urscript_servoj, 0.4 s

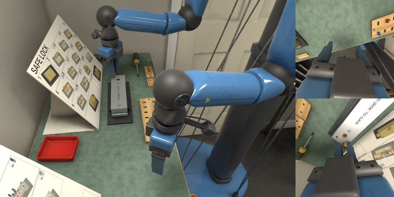R joints -10 5 98 0 -102 -132, 459 -148 92, 0 1 -100, 61 79 1, 18. L joints 16 -15 121 0 -107 -45, 330 286 114, 0 0 -100, -49 -87 0, 75. Torso joints 828. Base. Camera 419 570 575, -11 -74 -67, -99 13 2
servoj([-0.1733, 0.0811, 1.7042, 0.0057, -1.7828, -2.3073]) # right
rq_move(207) # right
servoj([0.2748, -0.2549, 2.1164, 0.0028, -1.8589, -0.7895]) # left
rq_move(51) # left
set_torso([0.828])
set_base([0.000, 0.000, 0.0000])

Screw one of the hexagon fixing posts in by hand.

servoj([-0.1731, 0.0793, 1.7041, 0.0062, -1.7808, -2.3066]) # right
rq_move(255) # right
set_base([0.000, 0.000, -0.0001])
